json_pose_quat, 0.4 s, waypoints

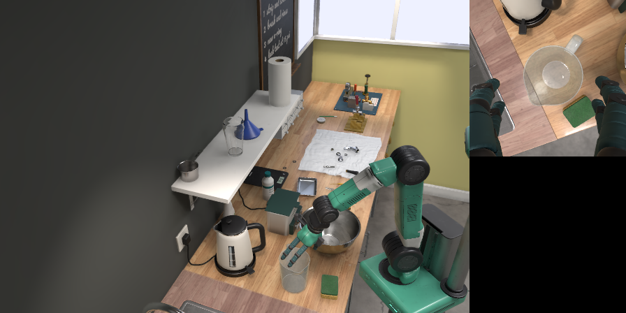R 388 -174 203, 22 -25 -94, -94 -31 -14, 126, tips 18 -74 147, 18 74 147, -18 74 147, -18 -74 147. Camera 997 781 1390, -30 -78 -55, -91 40 -6
{"arm": {"position": [0.388, -0.174, 0.203], "rotation": [0.036, 0.792, -0.586, 0.166], "gripper": 0.126, "thumb": [0.018, -0.074, 0.147], "index": [0.018, 0.074, 0.147], "middle": [-0.018, 0.074, 0.147], "ring": [-0.018, -0.074, 0.147]}}

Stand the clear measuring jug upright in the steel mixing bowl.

{"arm": {"position": [0.396, -0.199, 0.124], "rotation": [0.036, 0.791, -0.588, 0.166]}}
